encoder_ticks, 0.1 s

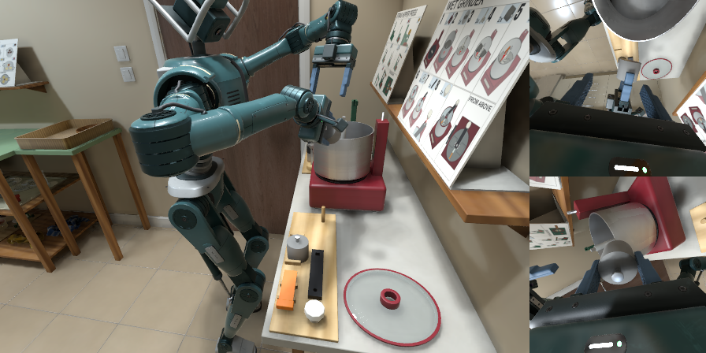R joints 100 81 -99 134 -79 34 -101, 401 -155 302, 42 71 -56, -28 -49 -83, 57. L joints 112 10 -87 78 -51 84 -51, 406 -84 395, -22 -37 -90, 84 -54 1, 82. Torso joints 435. Base. Camera 306 -905 551, -11 88 -45, 99 8 -7
3191,2968,922,3577,1149,2440,897,57,3317,2164,1054,2941,1470,3001,1464,82,435,0,0,2048

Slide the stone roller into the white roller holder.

3177,2971,940,3582,1180,2358,873,47,3313,2106,1045,2877,1463,2999,1477,82,435,0,0,2048
